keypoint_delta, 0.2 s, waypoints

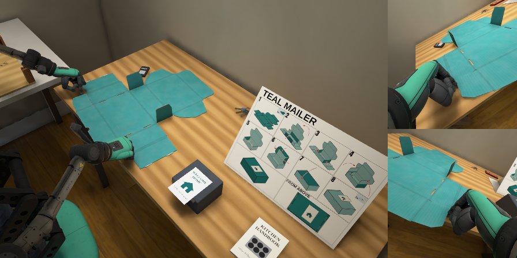R -250 823 656, -10 95 30, 79 -11 60, 0, tips 21 44 80, 17 50 125, 6 43 74, -10 40 66, -22 38 60. L -488 826 997, 25 95 -20, -84 11 -53, 0, tips 21 -44 80, 17 -49 125, 7 -44 74, -10 -40 66, -22 -39 60. Base. Camera 848, 0 73 69, 100 0 0

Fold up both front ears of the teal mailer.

R505497496480489518479489520t500500500i501496499m500500500r500500500l500500500 L499497505511489476512489474t500499499i500502499m500500500r500500500l500500500 B500500500
